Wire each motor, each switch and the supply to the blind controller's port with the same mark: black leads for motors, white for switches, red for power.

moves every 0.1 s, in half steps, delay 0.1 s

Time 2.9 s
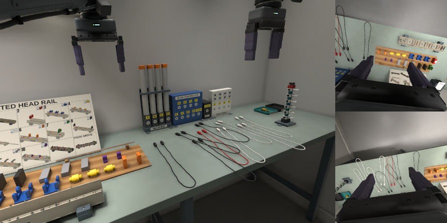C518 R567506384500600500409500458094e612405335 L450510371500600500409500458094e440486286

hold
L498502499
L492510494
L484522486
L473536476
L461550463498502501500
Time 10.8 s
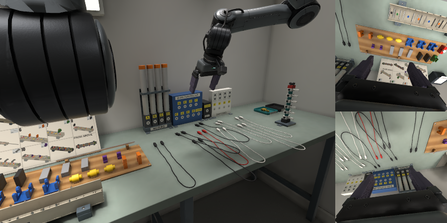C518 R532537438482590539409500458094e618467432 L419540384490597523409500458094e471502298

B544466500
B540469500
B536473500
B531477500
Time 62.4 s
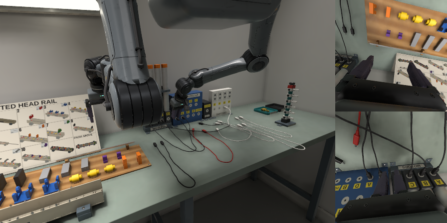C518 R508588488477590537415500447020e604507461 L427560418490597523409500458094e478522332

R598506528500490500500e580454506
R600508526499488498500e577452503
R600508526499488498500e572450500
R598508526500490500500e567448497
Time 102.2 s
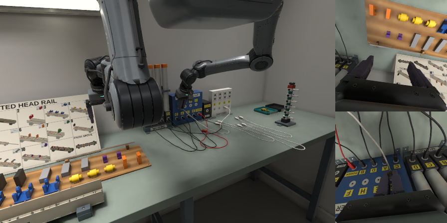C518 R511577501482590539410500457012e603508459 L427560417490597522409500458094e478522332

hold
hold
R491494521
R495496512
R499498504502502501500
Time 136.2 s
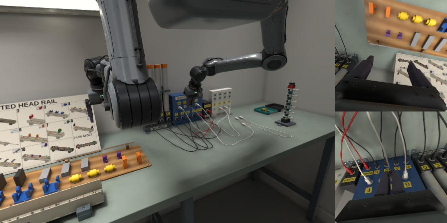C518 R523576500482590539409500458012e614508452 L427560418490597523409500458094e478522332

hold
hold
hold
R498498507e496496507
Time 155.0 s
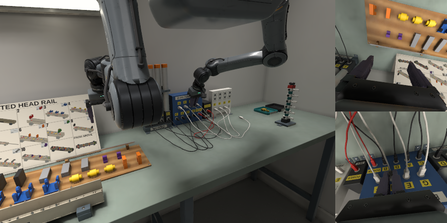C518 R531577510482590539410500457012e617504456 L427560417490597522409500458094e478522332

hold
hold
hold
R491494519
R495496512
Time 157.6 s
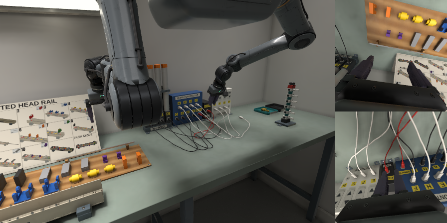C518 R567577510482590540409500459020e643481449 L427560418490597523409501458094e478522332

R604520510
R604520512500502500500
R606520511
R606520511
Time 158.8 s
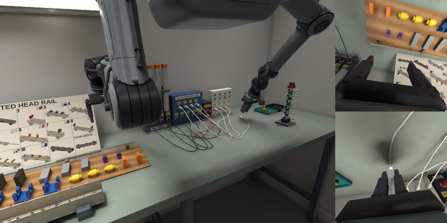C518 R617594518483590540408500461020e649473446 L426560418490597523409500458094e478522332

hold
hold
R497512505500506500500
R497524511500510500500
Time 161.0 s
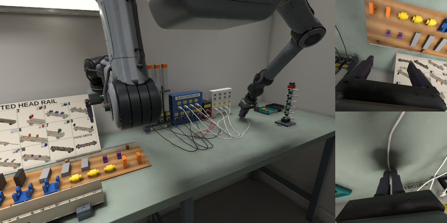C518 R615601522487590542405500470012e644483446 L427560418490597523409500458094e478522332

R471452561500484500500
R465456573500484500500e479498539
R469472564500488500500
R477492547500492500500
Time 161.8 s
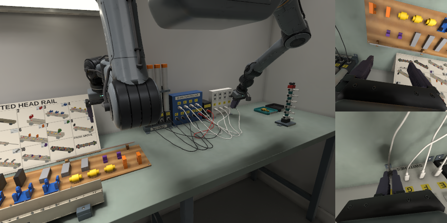C518 R607592539482590540409500458012e638484455 L427560418490597523409500458094e478522332

hold
R500500500
hold
R499500504
R496498509
R493498514
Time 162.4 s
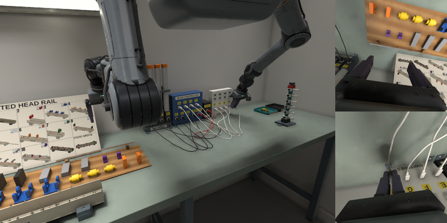C518 R607592540482590540409500458012e637484455 L427560418490597523409500458094e478522332

R492498517
R491498519
R490496525502500501500
R489494528
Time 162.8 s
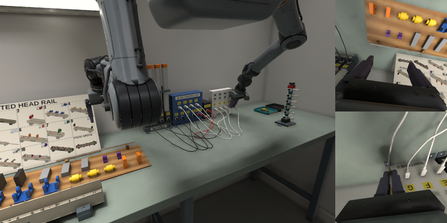C518 R605592543482590539409500458012e635486457 L427560418490597523409500458094e478522332

R487492530504500501500
R489492530507500502500
hold
hold
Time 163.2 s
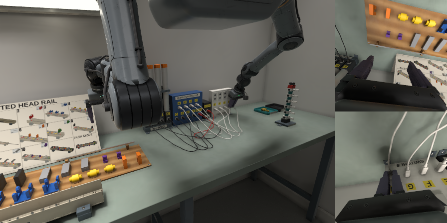C518 R605592544481590539409500458012e633487458 L427560417490597522409500458094e478522332

R490492525
R493494520504500501500
R495496514
R499498504502500499500
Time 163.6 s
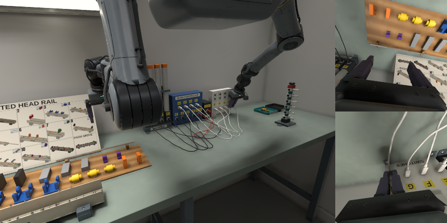C518 R605592544482590539409500458012e634487458 L427560417490597523409500458094e478522332

R502500499
R501500498
R501500498500500500500
hold
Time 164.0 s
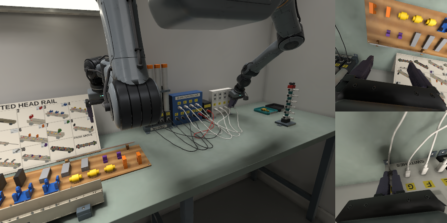C518 R605592544482590540409500458012e634486457 L426560418490597523409500458094e478522332

hold
R501500498500500500510
R501500498500500500508
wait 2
R501494498
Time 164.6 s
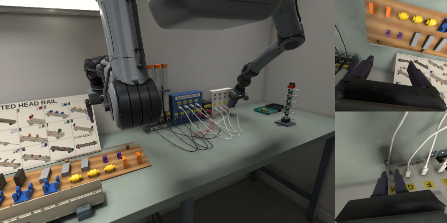C518 R605592544482590540409500458022e635486457 L427560418490597523409500458094e478522332

R504482493
R510468483
R514452474
R517442469
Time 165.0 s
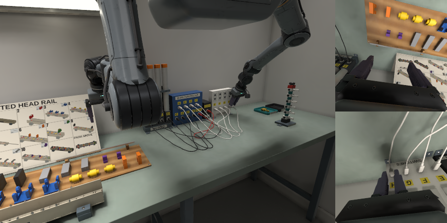C518 R607585540482590540409500458020e641480455 L427560418490597523409500458094e478522332

R516438467
R511448470
R507464480
R503478489
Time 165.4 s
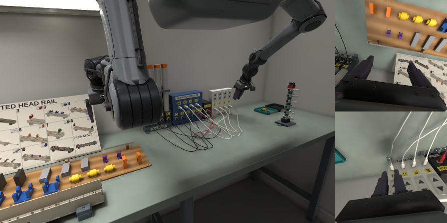C518 R610574534482590540409500458020e648466452 L427560418490597523409500458094e478522332

hold
hold
hold
R491496488500500500540
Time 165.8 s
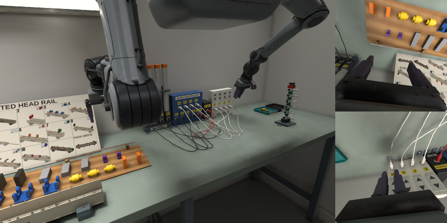C518 R610573534482590540409500458020e649465452 L427560418490597523409500458094e478522332

R477492475500500500540
R458486459500500500540
R440480443500500500540
R429476434500500500540
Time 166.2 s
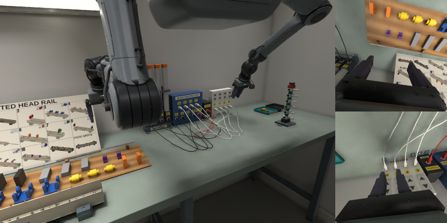C518 R601570525482590540409500458044e651459452 L427560418490597523409500458094e478522332

R425476427498500501540
R423474425498500501536
R423474425500500500500
R421474426
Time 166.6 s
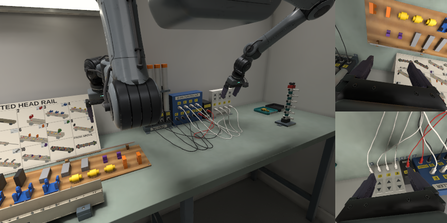C518 R584564508482590539409500458094e651456452 L427560418490597523409500458094e478522332

R421474426
R426476432
R435478441
R453484454
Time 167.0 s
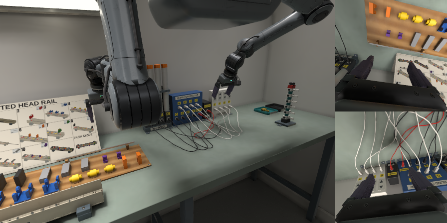C518 R568559493482590540409500458094e650463451 L427560418490597523409500458094e478522332

R470490471
R484496486
hold
hold
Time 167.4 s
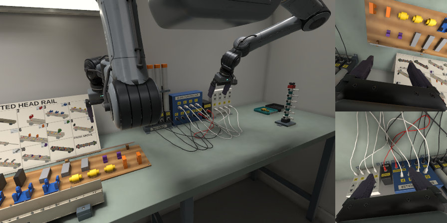C518 R563557489482590539409500458094e649467450 L427560418490597523409500458094e478522332

R502500501
hold
hold
hold
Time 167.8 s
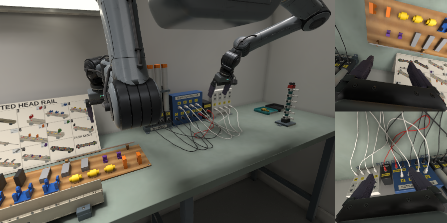C518 R563557489482590539409500458094e649467450 L427560418490597523409500458094e478522332

hold
hold
hold
hold
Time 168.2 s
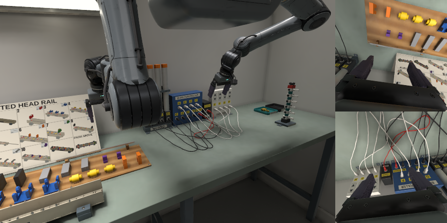C518 R563557489482590539409500458094e649467450 L427560418490597523409500458094e478522332

hold
hold
hold
hold
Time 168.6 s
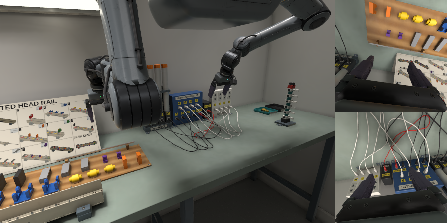C518 R563557489482590539409500458094e649467450 L427560418490597523409500458094e478522332

done
